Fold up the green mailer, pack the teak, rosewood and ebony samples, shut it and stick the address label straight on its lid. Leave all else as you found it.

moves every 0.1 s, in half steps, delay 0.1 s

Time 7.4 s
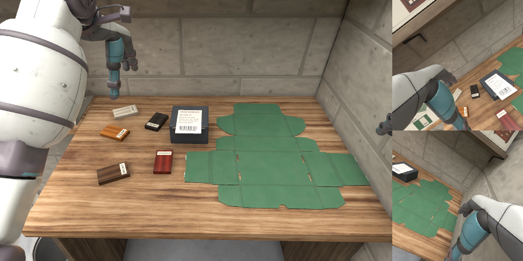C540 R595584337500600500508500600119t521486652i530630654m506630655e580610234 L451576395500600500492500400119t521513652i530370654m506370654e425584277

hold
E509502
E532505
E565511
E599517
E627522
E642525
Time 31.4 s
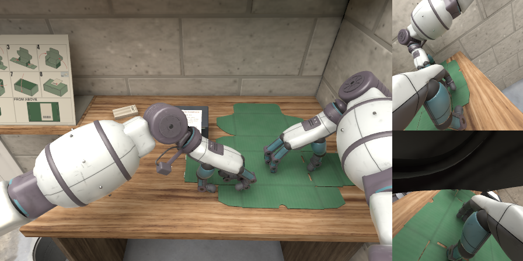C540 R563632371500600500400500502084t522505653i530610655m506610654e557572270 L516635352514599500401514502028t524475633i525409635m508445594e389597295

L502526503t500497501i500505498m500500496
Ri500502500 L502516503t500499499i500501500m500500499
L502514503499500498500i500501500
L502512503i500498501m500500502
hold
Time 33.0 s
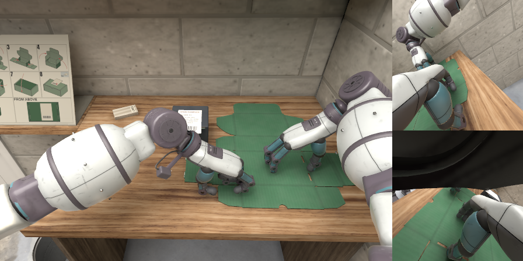C540 R563632371501600501400501502084t522506653i530611655m506610654e558573269 L516637352514599500401514502026t524474634i525411635m508445593e389597295

R498522449 L498496456t500500499
R497520436 L496498446
R495520432 L497498443
R496522434t501500500i500499500m503501502 L498502442
R498524449m503500502 L499502458
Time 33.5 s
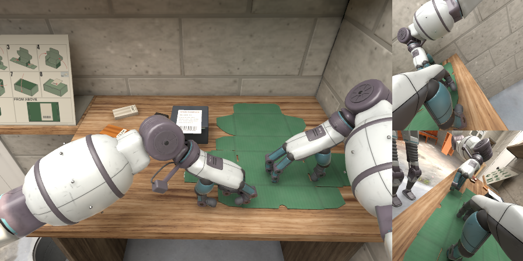C540 R562632359501600502400501503088t521505653i530612655m502615655e562583254 L515635339515599500401515502025t525474634i525411635m508445593e384601289

R500530469m504498502 L499504479
R500532486i500499500 L501502497
Rm505496501 L501506502498502501500
Rm505496501
Rt500503500i500498500m504499500
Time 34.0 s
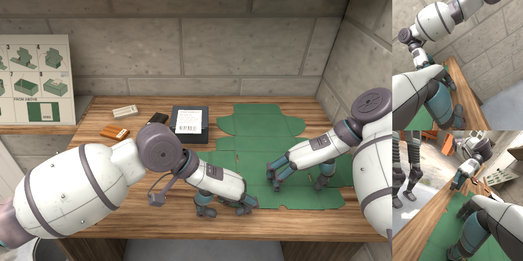C540 R562632355500600502400500503087t522505653i530611655m503614655e562585251 L515636335514599500401514503025t525474634i525411635m508445593e383602288

Rt500509500i500495500m502498500
Rt501513500i500492500m502496500
Rt501512500 L502502503
Rt501508501i501494501 L503504505
Rt501503501i502496501m501496501
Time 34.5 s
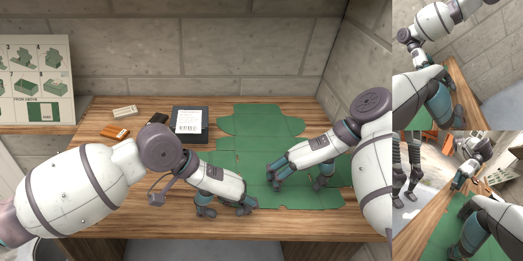C540 R562632354501600501400501503080t521511653i528610654m505613654e562585251 L514636335514599500401514503025t525474634i525411635m508445593e383602288

Rt500499500i502497501 L505502504
Rt500498500i502498501
Rt500497499
R503526498i502499500m500498500 L503502508
R504502510t500497500 L500492538
